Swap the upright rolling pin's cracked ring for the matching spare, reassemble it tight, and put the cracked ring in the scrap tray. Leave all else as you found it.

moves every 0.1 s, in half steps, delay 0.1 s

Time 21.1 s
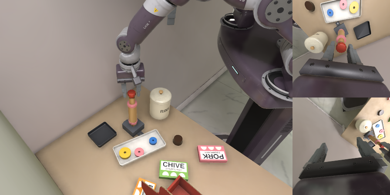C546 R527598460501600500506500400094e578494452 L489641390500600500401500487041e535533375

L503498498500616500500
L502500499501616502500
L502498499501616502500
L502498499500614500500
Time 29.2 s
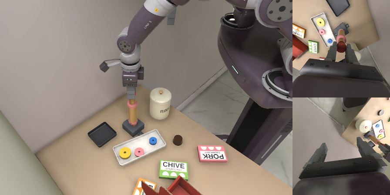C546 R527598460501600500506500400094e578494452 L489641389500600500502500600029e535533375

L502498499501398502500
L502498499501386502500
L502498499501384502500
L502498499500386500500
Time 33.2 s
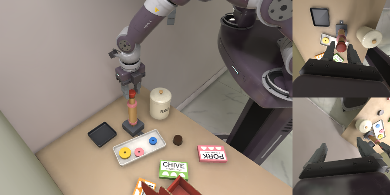C546 R527598460501600500506500400094e578494452 L489640389500600500586500550041e536533375

L502498499500616500500
L502498499500614500500
L502498499500614500500
L502498499500616500500
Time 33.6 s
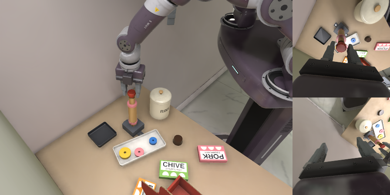C546 R527598460501600500506500400094e578494452 L489640389500600500598500480041e536533375

L502498499500616500500
L502498499500616500500
L502498499500614500500
L502498499500616500500
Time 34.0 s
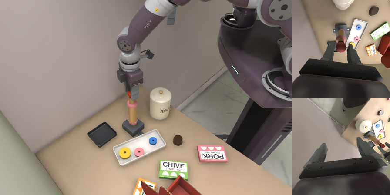C546 R527598460501600500506500400094e578494452 L489640389500600500542500409041e536533375

L502498499500614500500
L502498499500616500500
L502498499500616500500
L502500499498614501500
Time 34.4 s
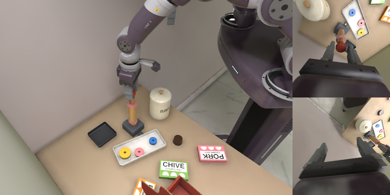C546 R527598460501600500506500400094e578494452 L489640389500600500461500408041e536533375

L502500499498616501500
L503498501500616500500
L502498499500616500500
L502498499500616500500
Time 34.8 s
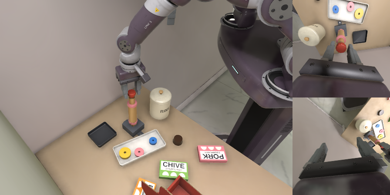C546 R527598460501600500506500400094e578494452 L489640389500600500409500457041e536533375

L502498499500616500500
L502498499500614500500
L502498499498616501500
L502498499498614501500
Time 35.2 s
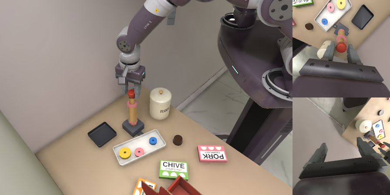C546 R527598460501600500506500400094e578494452 L489640389500600500412500548041e536533375

L502498499500616500500
L503498498500612500500
L503498498500592500500
L502498499500566500481
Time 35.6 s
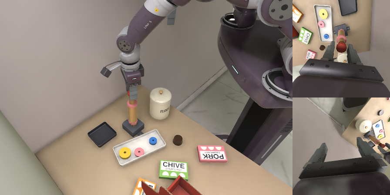C546 R527598460501600500506500400094e578494452 L489640389500600500476500597041e536533375

L502498499500534500500
L502498499500504500500
L502498499501474502500
L502498499501450502500
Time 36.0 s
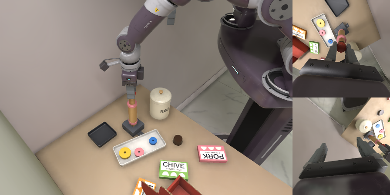C546 R527598460501600500506500400094e578494452 L489640389500600500505500600029e536533375

L502498499500420500492
L502500499500398500500
L503500501500388500500
L504498499500384500500
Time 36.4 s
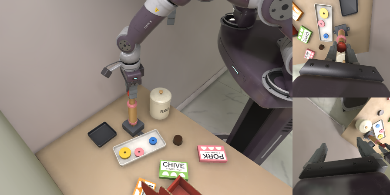C546 R527598460501600500506500400094e578494452 L489640389500600500454500589029e536533375

L502498499500384500500
L502498499501384502500
L502498499501384502500
L503498498502386499500
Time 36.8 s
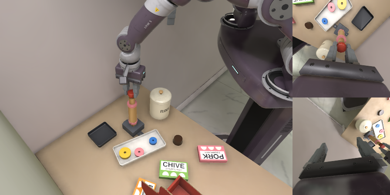C546 R527598460501600500506500400094e578494452 L489640390500600500403500525029e536533375

L502498499502386499500
L502498499500384500500
L502498499500384500500
L502498499500384500500
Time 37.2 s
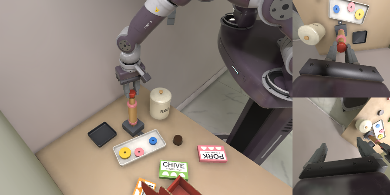C546 R527598460501600500506500400094e578494452 L489640389500600500411500455029e536533375

L502498499500384500500
L502498499501384502500
L502498499501386502500
L502498499500384500500
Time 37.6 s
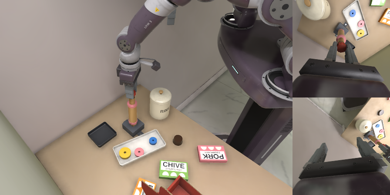C546 R527598460501600500506500400094e578494452 L489640389500600500484500401029e536533375

L502498499502384499500
L502498499501384502500
L502498499501386502500
L502498499500384500500
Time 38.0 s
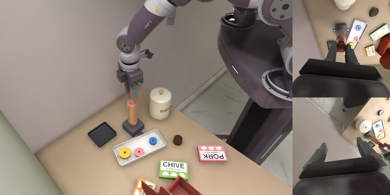C546 R527598460501600500506500400094e578494452 L489640389500600500562500422029e536533375

L502498499500384500500
L502498499500386500500
L502498499501384502500
L502498499501384502500
